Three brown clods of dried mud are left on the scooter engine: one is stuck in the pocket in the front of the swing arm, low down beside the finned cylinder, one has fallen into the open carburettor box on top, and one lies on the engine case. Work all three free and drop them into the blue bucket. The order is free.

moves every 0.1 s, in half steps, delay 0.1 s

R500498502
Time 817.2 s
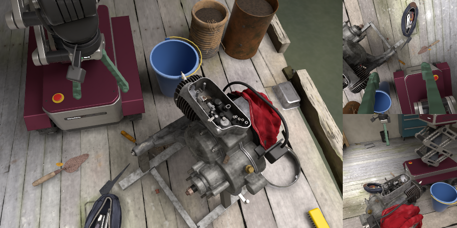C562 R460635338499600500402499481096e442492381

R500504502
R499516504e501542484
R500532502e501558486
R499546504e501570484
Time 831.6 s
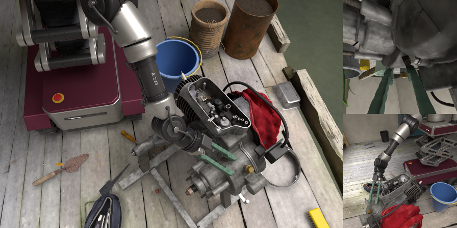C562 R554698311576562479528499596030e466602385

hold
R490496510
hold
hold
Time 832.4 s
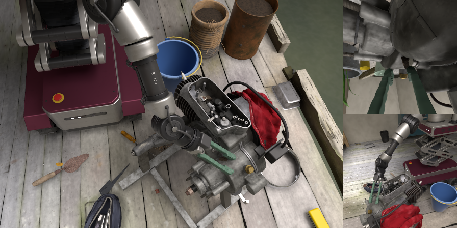C562 R553698312576561478528500596030e468600385

R481496515
R481498513
R484498509500500500500
R487498506
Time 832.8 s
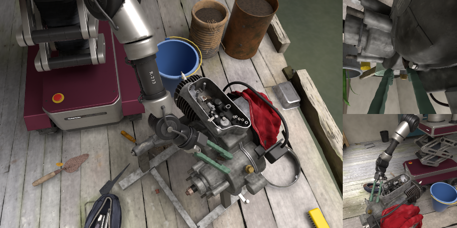C562 R551699313576561478528500596030e468598385

R485496503
R484496501
R484498499
R486498499
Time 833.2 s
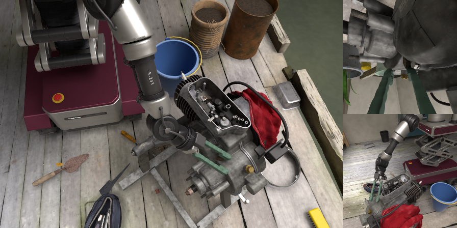C562 R550698312576561478528499596030e467598384

hold
R489498504
hold
hold
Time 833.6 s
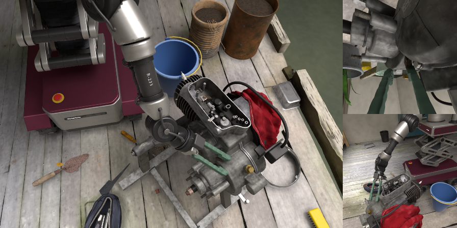C562 R549698311576561478528499596030e467598384

hold
R491488506
R492480509502502502500
R490480510510508500500
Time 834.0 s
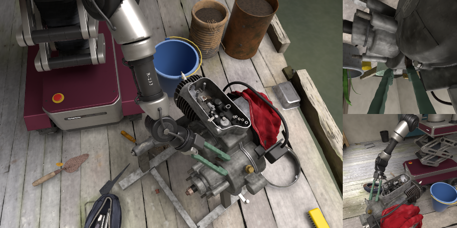C562 R549697311575562478529499596030e468595384

R486488512523514498500
R481496513529518499500
R479498512529518499500
R479498514529518499500
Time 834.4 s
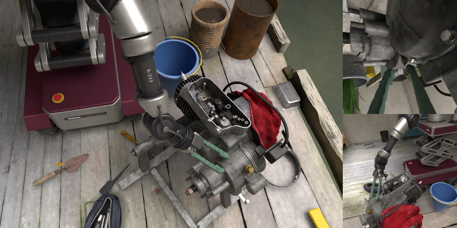C562 R546696312574565480539483591030e469592383

R479500514529518499500
R481498513529518497500
R479498512531518498500
R479498514531518500500
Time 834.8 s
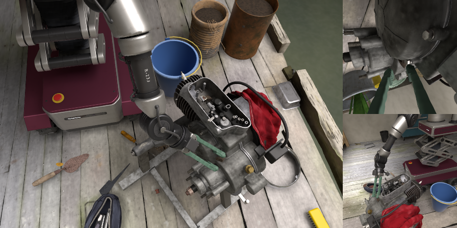C562 R542697314572568485552461576030e468589382

R481498515527516499500
R488498510516510499500
R493496505
hold
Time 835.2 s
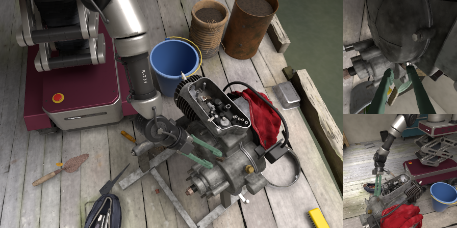C562 R540698316571569489558452566030e467588381

hold
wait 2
R497496504
hold
hold
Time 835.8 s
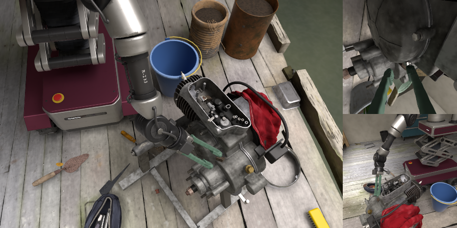C562 R540698316571569489557452566030e467588381

R506500503487496506500
R513504505473490511500
R519504508467488512500
R515502505470490511500
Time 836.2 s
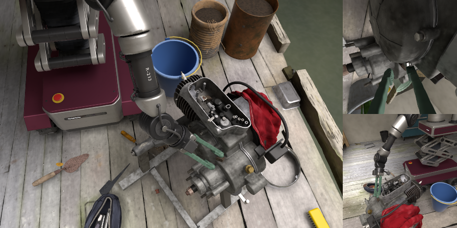C562 R543699316568571484556463574030e471588384

R509500506480494506500
hold
hold
R497496506
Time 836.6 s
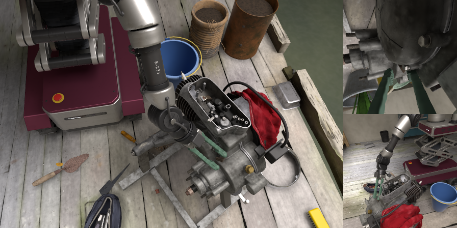C562 R545700315566572478554475580030e473588386

hold
R495494505
R489488504
R483484503500504500500
R486486501510512500500
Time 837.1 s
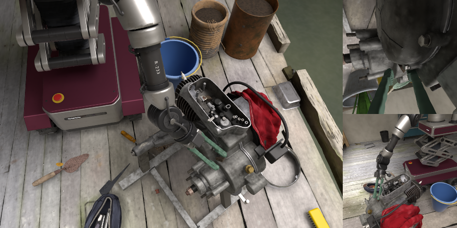C562 R544699315566572478555475580030e473586386

R491490502521520498500
R492494500525524497500
R492494500525524497500
R492494500525524497500
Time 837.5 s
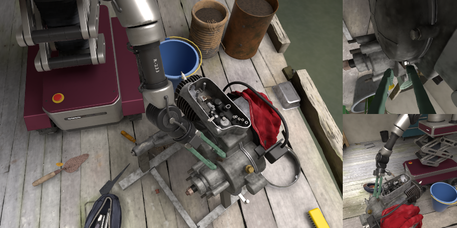C562 R542697314564574479565463566030e472584385

R492494500525526497500
R494494501523526496500
R493494503523524496500
R493496505525524497500
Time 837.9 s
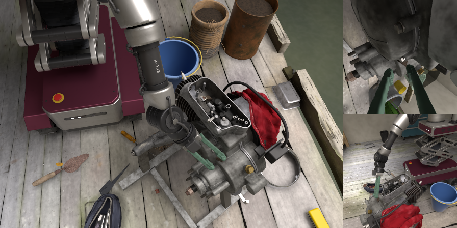C562 R542697313562576481575450544030e471585384

R495496505525524497500
R497496506525526497500
R497496506525524497500
R498496510525524495500
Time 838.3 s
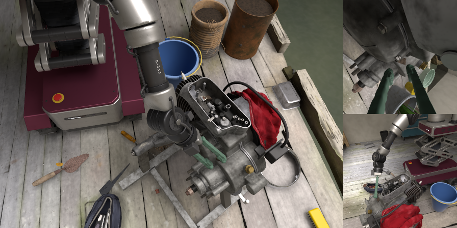C562 R542697313560578484580442519030e470587384

R496496509525526495500
R499494508525526497500
R499494508525524497500
R498496512523524496500
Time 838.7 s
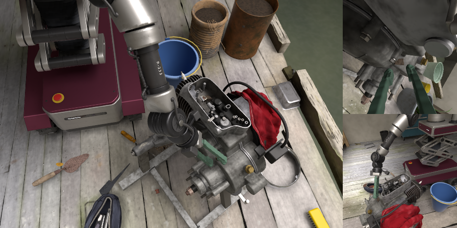C562 R543697314560579488579439492030e470589383

R496496509523524496500
R496496509514514499500
R495494507504504499500
hold
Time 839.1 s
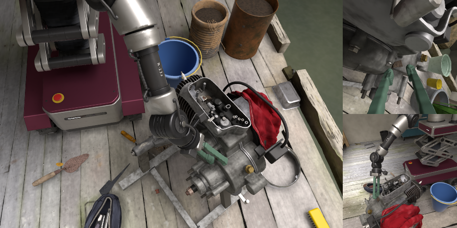C562 R543698315560580491576440474030e469590383

hold
R497496507498500500503
R500498510
R500502512500500500500
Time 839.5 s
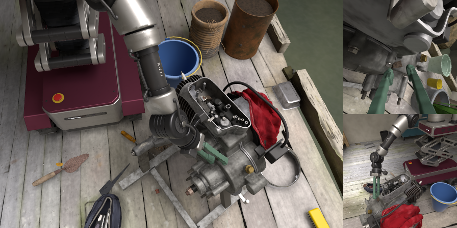C562 R543698315560579490576440474033e469590383

R501504516
R501504516
hold
hold
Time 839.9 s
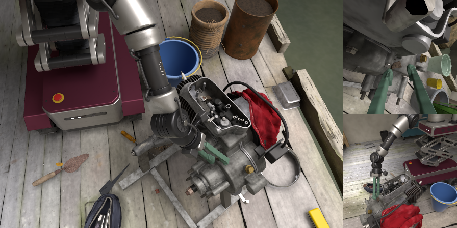C562 R544698315559580490576440474033e469591384

R496496509
R494490501498498498500
R492488499489490496500
R492490499478480496500
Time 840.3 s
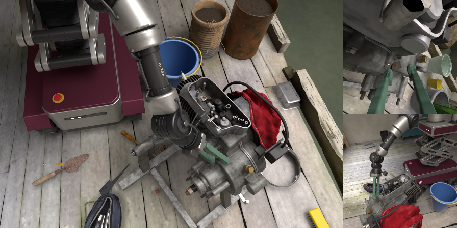C562 R544698314560580491576440475033e469591383

R494492501474476497500
R494494501472476497500
R494494501472476495500
R494496501472476497500
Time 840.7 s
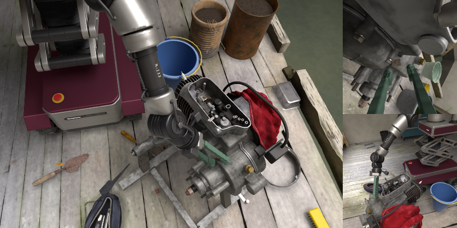C562 R544697313563576487577436499033e469589383

R495496503474476497500
R497496506474476497500
R495498505472474497500
R497498506472476497500
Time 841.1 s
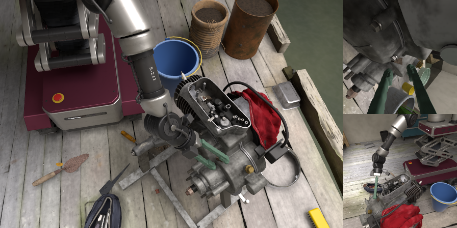C562 R544698313568572485573438529033e467590381

R497500506474476497500
R497498506474476497500
R497498506474474497500
R497498507474476497500
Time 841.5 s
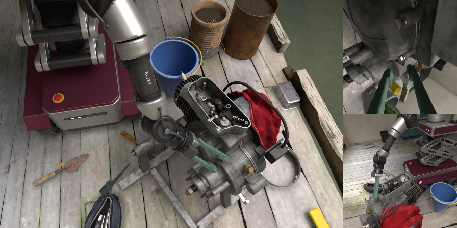C562 R545698313572567484563445554033e465593380

R497500507472476497500
R497496506474478495500
R495496507484486497500
hold
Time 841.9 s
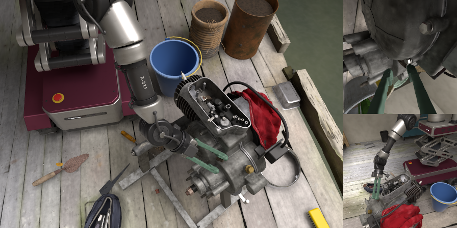C562 R545699313576563485552454572033e463596380

hold
hold
R500496510500500500491
R505498515
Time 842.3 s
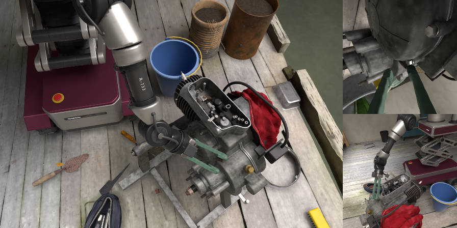C562 R545699313576563486550456574033e463597380

R503502515
R494506509
R489504504
R486502501
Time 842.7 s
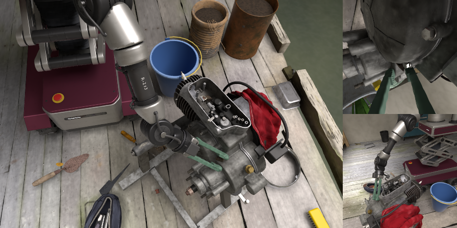C562 R547700314577562486550455574025e463598381

R484502501
R482502499
hold
hold
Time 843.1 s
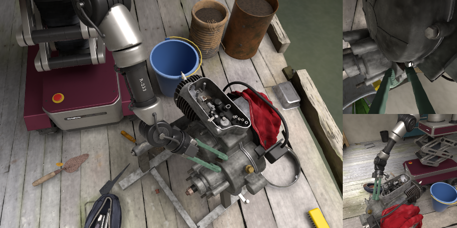C562 R546700313577562486550455574025e463599380

hold
hold
R491498506
R495494507
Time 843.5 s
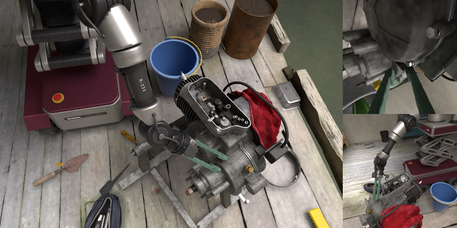C562 R546700313577562486550455574025e463598380

R493494503
R492492500
R489494502
R491494506500500500500
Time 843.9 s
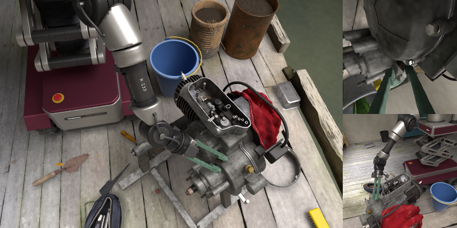C562 R546700313577563486550455574024e463598380

hold
hold
R493494505500506498500
R493496505503512494500
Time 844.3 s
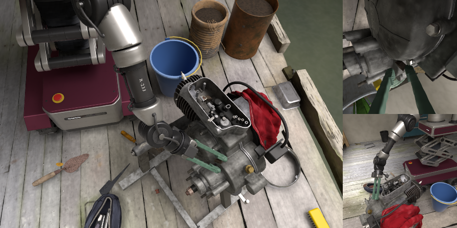C562 R545700313577562485551455573024e463597380

R493496505503516493500
R493496505503516494500
R493496505503514494500
R495498505505514495500
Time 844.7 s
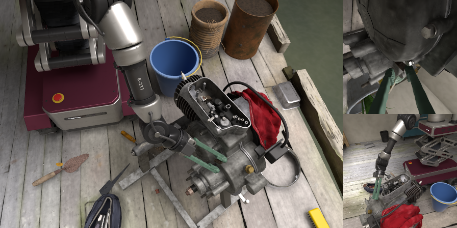C562 R545700312578559478556450566024e464595380

R495498505505514493500
R495498505503514494500
hold
hold
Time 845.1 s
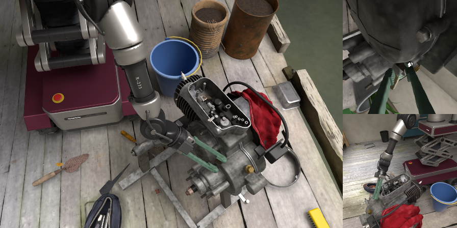C562 R545700312578557473560446559025e464594380

R495496505500500500500
hold
hold
R499496506504500503500
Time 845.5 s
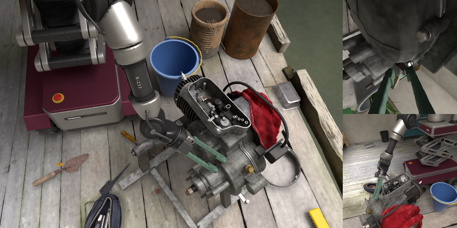C562 R545700312578557473560446559025e464593380

R499496504507500505500
R502494502509500506500
R500494500511500506500
R500492500511500508500
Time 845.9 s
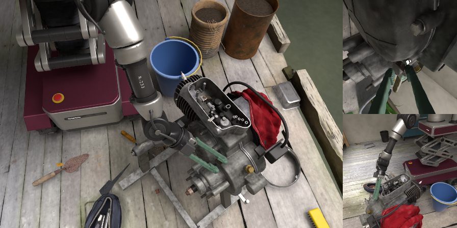C562 R545700312576561476562445556024e464593380

R500492500511500508500
R500492502511500508500
R497492506509500506500
R495492507506500503500
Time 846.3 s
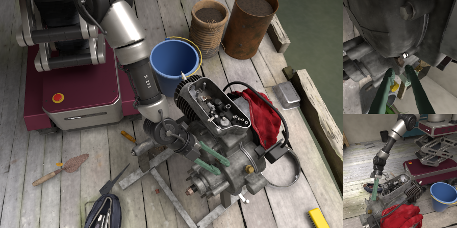C562 R546700310572567482565444551024e464596380

hold
R492492509
hold
hold
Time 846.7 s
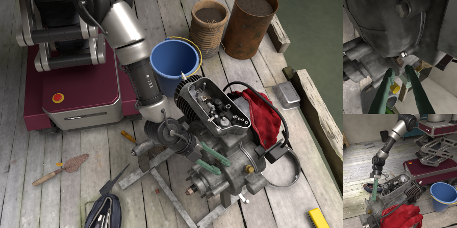C562 R547700310571568483566444550024e463598381

R493492513487494504500
R496494520477486506500
R498494522472484507500e502504500
R494500523474484507500
